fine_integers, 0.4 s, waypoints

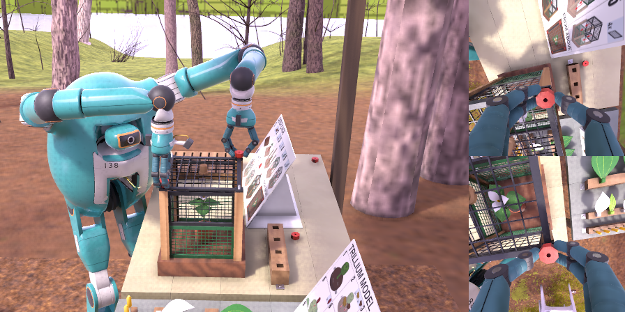R 529 -29 302, 1 -1 -100, 78 -63 1, 20, tips 0 -18 145, 12 19 146, -12 19 146. L 469 260 302, -1 0 -100, 74 67 -1, 20, tips 0 18 145, 12 -17 145, -12 -20 146. Base. Camera 1767 -598 974, -77 50 -40, 53 85 2
52922,-2870,30188,28290,13460,28,1974,0,-1789,14487,1152,1886,14591,-1152,1906,14619,46874,26009,30230,-12689,-28698,90,1970,0,1835,14451,1152,-1683,14523,-1151,-2007,14598,0,0,0

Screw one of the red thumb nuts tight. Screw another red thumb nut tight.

53116,-2833,30284,31312,-853,74,433,0,-360,13902,1152,787,14189,-1152,710,14222,46868,25833,30245,-24185,-20070,94,465,0,482,13950,1152,-771,14230,-1151,-768,14244,5,-15,-2
